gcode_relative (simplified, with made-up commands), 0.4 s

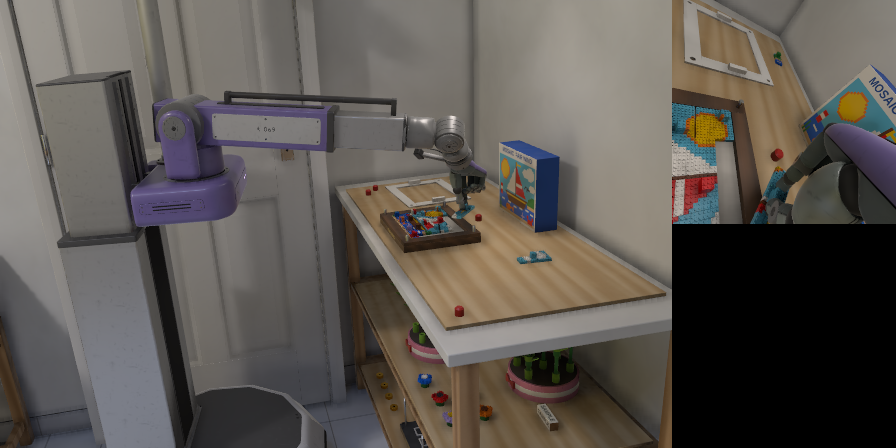R 711 -3 89, 0 -1 -100, 56 83 0, 0, tips 16 40 122, 15 64 122, 7 34 80, -8 30 71, -17 31 63. Base. Camera 384 -1516 582, 0 95 -33, 100 -3 -8

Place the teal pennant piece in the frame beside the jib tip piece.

G91 G1 X-21.3 Y28.9 Z-7.4 A-0.2 B0.2 C27.7 S0.0
